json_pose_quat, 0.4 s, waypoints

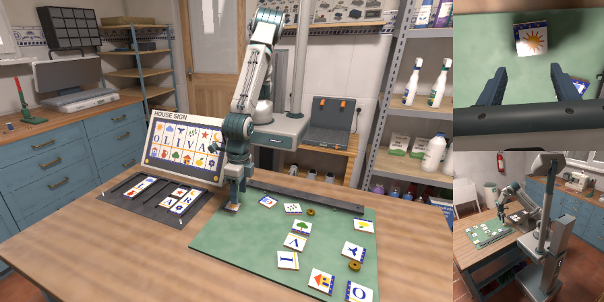R 574 143 76, 1 0 -100, -100 -6 -1, 57. Base. Camera 1148 423 531, -79 -44 -43, -47 88 -3
{"arm": {"position": [0.574, 0.143, 0.076], "rotation": [0.003, -0.729, 0.685, -0.001], "gripper": 0.057}, "base": [0.000, 0.000, 0.000]}

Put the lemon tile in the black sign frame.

{"arm": {"position": [0.536, 0.286, 0.076], "rotation": [0.002, -0.734, 0.679, 0.001]}}
